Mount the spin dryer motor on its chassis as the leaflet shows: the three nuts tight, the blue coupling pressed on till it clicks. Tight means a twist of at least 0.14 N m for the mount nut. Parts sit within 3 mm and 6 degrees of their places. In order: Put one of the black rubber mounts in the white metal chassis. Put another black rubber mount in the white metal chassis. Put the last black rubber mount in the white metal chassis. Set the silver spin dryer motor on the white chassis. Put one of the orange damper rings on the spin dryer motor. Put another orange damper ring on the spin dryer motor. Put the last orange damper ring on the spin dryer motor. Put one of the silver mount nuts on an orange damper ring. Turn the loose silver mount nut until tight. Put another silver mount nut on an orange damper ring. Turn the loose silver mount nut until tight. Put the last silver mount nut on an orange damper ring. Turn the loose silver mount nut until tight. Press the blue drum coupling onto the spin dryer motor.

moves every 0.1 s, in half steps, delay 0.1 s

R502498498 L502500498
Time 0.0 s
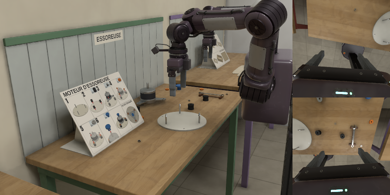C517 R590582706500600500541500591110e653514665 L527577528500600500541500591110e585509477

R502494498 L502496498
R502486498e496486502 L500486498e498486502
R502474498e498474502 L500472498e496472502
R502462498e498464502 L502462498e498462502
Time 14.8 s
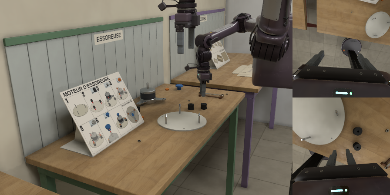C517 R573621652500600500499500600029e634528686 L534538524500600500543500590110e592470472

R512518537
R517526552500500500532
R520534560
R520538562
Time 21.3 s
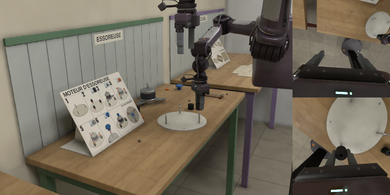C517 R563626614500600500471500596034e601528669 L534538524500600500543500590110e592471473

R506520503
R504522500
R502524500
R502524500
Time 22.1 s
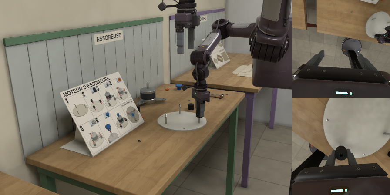C517 R563636614500600500471500596034e600534669 L534538524500600500543500591110e592471473

R504532502e493514491
R504526500e495514493
R504518500
R504508502
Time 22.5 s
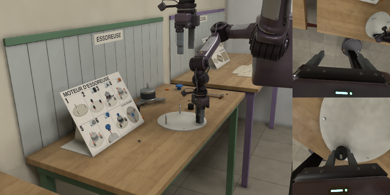C517 R563644614500600500471500596034e599538667 L534538524500600500543500591110e592470472

hold
hold
R504502502500500500516
hold
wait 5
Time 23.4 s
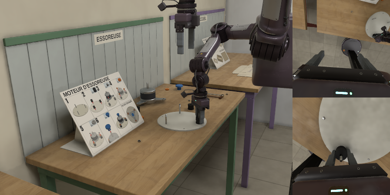C517 R563645614500600500471500596034e599538667 L534538524500600500543500591110e592470472

hold
R502500500
hold
R502496500
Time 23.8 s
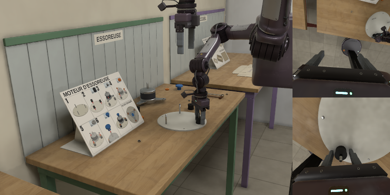C517 R563645614500600500471500596050e599539667 L534538524500600500543500590110e592470472

R502486500
R502472500500500500512
R502452500
R502432502
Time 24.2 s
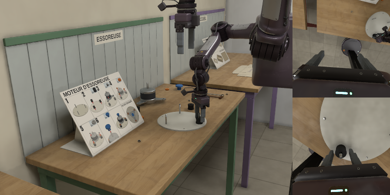C517 R563641614500600500471500596050e599537668 L534538524500600500543500591110e592470472

R501426514500498500500e515456512
R501434530500494500500e526454521
R498456556500490500500
R495480582500486500500
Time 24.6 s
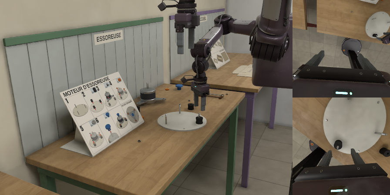C517 R563626619500600500468500595062e604528671 L534538524500600500543500591110e592470472

R495502602500484500500
R496512614500480500500
R496516618500480500500e548498525
R494518616502480500500e536498518
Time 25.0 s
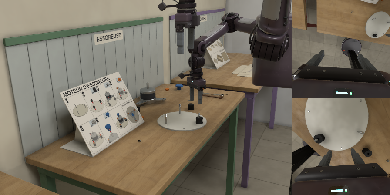C517 R561627642500600499455501589062e615526679 L534538524500600500543500590110e592470472

R494518612502480500500e529498513
R495520602502482500500
R495520582502486500500
R498518558500490500500
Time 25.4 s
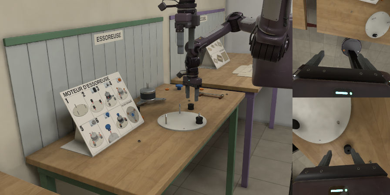C517 R560631666500600500443500582062e623526682 L534538525500600500543500590110e592470472

R501514532500494500500
R501510512
hold
R502500498
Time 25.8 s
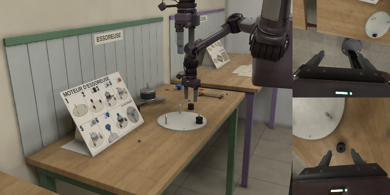C517 R560634672500600500440500580062e623528683 L534538525500600500543500590110e592470472

hold
hold
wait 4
R502506498
R502516498
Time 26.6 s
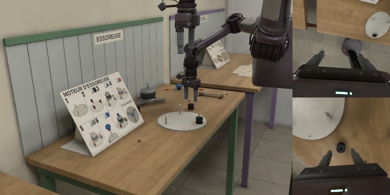C517 R560634672500600500440500580062e623528683 L534538525500600500543500590110e592470472

R502528498
R502536498
R502538498
R502534498
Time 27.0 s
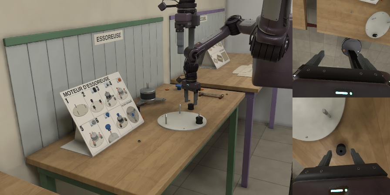C517 R560641672501600500440500580062e622531682 L534538525500600500543500590110e592470472

R502524498
R502512500
R502504498
hold
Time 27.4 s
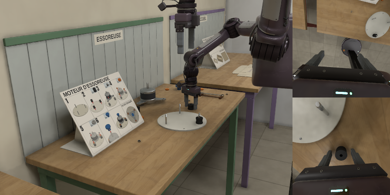C517 R560646672500600500440500580062e620534682 L534538525500600500543500590110e592470472

hold
hold
R500498500500500502468
hold
R502498498
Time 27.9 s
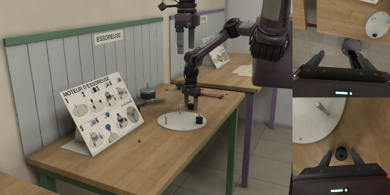C517 R560647672500600500440500580062e620534682 L534538524500600500543500590110e592470472

hold
hold
hold
hold
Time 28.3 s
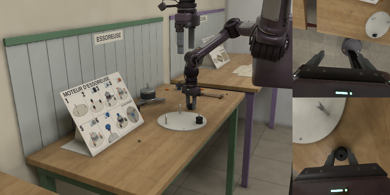C517 R560646672499600500440500580035e621534682 L534538525500600500543500590110e592470472

hold
R503496494
R502490484e492492497
R499480470e490486495
R497470449
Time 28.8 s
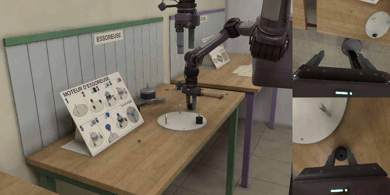C517 R560646670500600500440500580034e620533682 L534538525500600500543500591110e592470472

R499462434
R494456421
R487458416
R474460421
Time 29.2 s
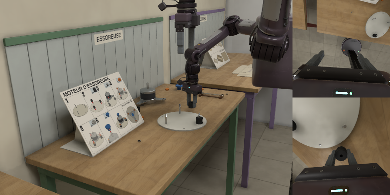C517 R559638657499600500440499580034e618530681 L534538525500600500543500591110e593471473

R462466426e441486464
R447472428
R437476431
R432480435
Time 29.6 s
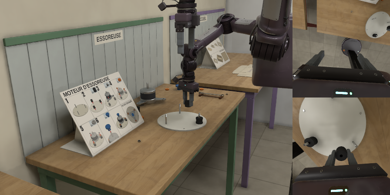C517 R550630640500600500440500580034e607527674 L534538524500600500543500591110e592470472

R430478436
R432478437
R434480437e441496425
R438482441
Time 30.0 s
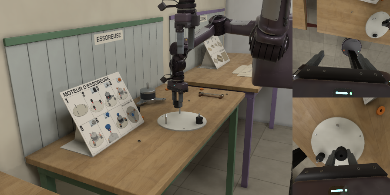C517 R534626626500600500440500580034e593528661 L534538524500600500543500590110e592470472

R447488452
R462498464
R478502478
R493506493
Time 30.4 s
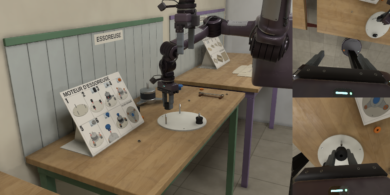C517 R522624614500600500440500580034e584528647 L534538524500600500543500591110e592470472

R500506500
hold
hold
hold
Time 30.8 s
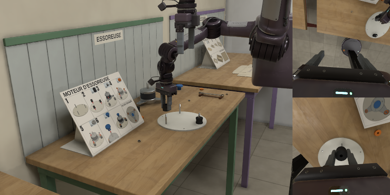C517 R520625613500600500440500580034e583529645 L534538524500600500543500590110e592470472

hold
hold
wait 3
R502500502
R502504502
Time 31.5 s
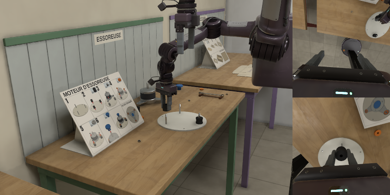C517 R520625613500600500440500580034e583529645 L534538524500600500543500591110e592470472

R504512502
R504516502
R502520502
R502522500
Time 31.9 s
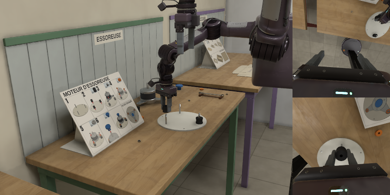C517 R520628614500600500440500580034e582531644 L534538524500600500543500591110e592470472

R504522500
R504522500500500500500
R504526500
R502528500
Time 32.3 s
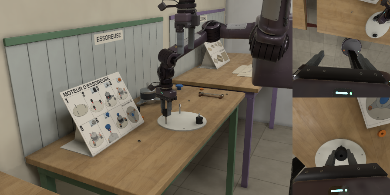C517 R520633614500600500440500580034e582534643 L534538524500600500543500590110e592470472

R502534500
R504550500
R504536498
R504524498
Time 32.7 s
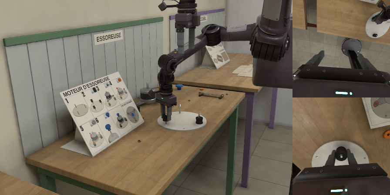C517 R520641614500600500440500580034e581539641 L534538524500600500543500590110e592470472

R504514498
R504506498
R504502500
hold
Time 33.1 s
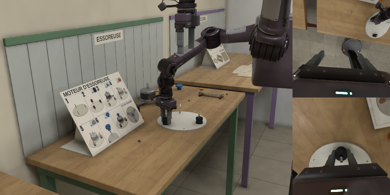C517 R520644614500600500440500580034e581541641 L534538524500600500543500590110e592470472

hold
hold
R504500500500500500516
hold
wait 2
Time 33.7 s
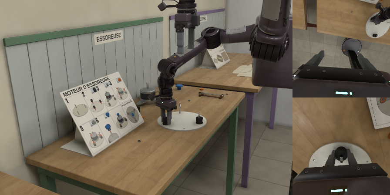C517 R520645614500600500440500580034e581541641 L534538524500600500543500591110e592470472

hold
hold
R502496500
R502486502500498500500
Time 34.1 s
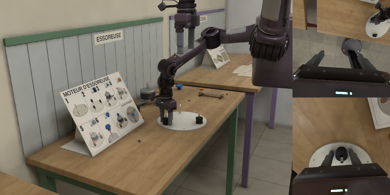C517 R520645614500600500440500580050e581541640 L534538524500600500543500591110e592470472

R502472504500496500512
R503450506500492500500e499466508
R503432506500488500500e501452510
R501424508500488500500e503450510
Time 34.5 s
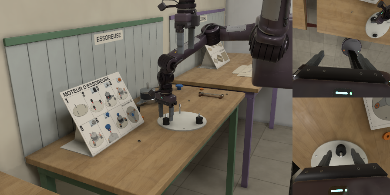C517 R520637614500600500436500577062e581537642 L534538524500600500543500590110e592470472

R501428506500488500500
R502446504500490500500
R502466504
R502484502500498500500
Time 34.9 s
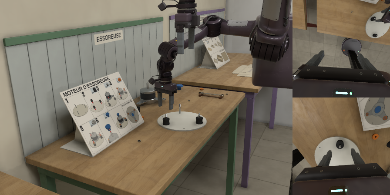C517 R520623615500600500430500572062e583527645 L534538524500600500543500591110e592470472

hold
R504498500
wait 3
R504500502
hold
hold
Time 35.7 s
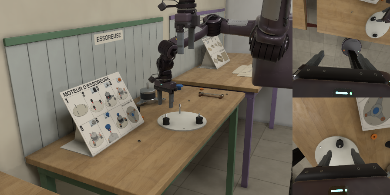C517 R520622616500600500430500571062e583526645 L534538524500600500543500590110e592470472

R504498502
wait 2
B502499500
B508496500
B516492500
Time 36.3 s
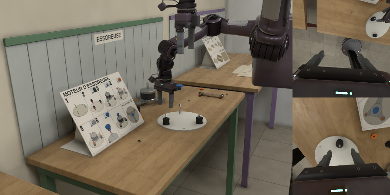C517 R520622616500600500430499571062e583526645 L534538524500600500543500590110e592470472

B524488499
B531484499
B537481499
B542479499
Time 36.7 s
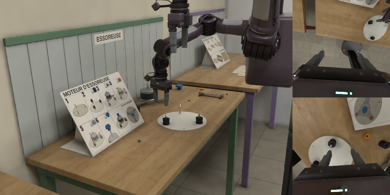C517 R513622625500600501430499572062e576526654 L527538533500600500543500590110e584470482

B545477498
B546477498
B545477499
B543478499
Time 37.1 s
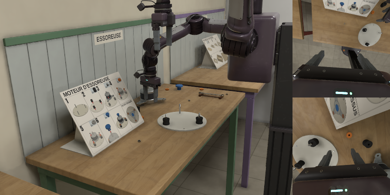C517 R499622643500600500431500572062e563526671 L513538551500600500543500590110e571470499

B540480499
B535482499
B530485499
B523489499
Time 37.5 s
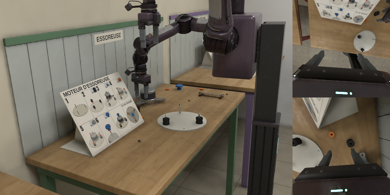C517 R487622659500600500431500572062e551526688 L501538568500600500543500590110e559470515

B514493500
B505497500
hold
hold
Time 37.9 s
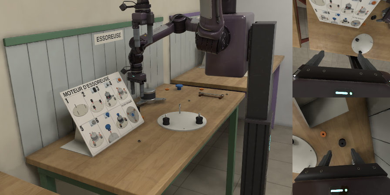C517 R483622666500600500431500572062e547526694 L496538574500600500543500590110e555470521

hold
hold
hold
hold
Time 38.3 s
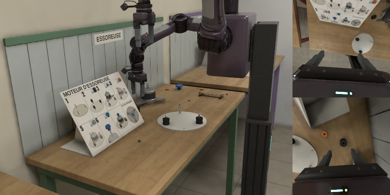C517 R483622665500600501431499572062e547526693 L497538573500600500544500590110e554470521

hold
hold
hold
R504508500
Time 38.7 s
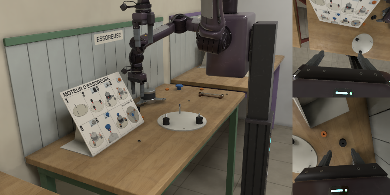C517 R483622665500600500431500572062e547526694 L496538573500600500544500590110e554470521

R502518500498498500500
R504532500498496500500
R504538498500494500500
R504538498
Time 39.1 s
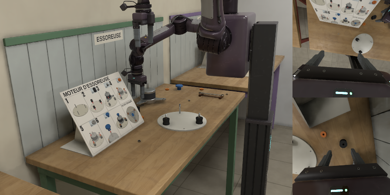C517 R483626665500600500430500571062e546528693 L496538573500600500544500590110e554470521

R504532498500498502500
R504522500500498502500
R504512502
hold
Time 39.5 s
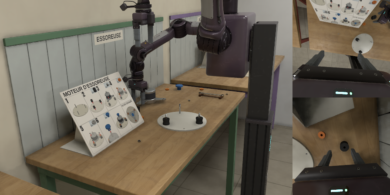C517 R483634665500600500428500569062e546533692 L496538573500600500544500590110e554470521

hold
hold
R500502502
R497508506
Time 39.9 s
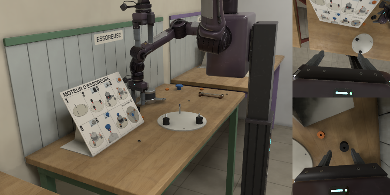C517 R483634665500600500428500569062e546533692 L496538573500600500544500590110e554470521

R495518508
R493526507500500500500
R495532506
R499534506
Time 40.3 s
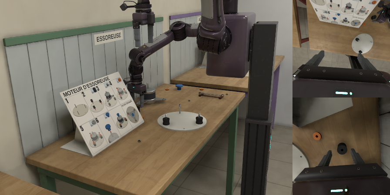C517 R482639666500600500428500569062e545536690 L496538573500600500544500590110e554470521

R502530502
R502522500
R502512502
R504506500
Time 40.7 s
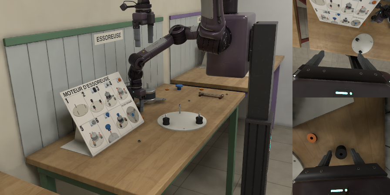C517 R481646667500600500428500569062e544541688 L496538573500600500544500590110e554470521

R504502500
hold
hold
R504498502500500500468
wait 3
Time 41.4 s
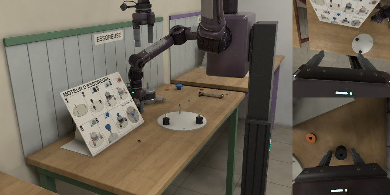C517 R481646667500600500428500569062e544542687 L496538573500600500544500590110e554470521

hold
hold
hold
hold
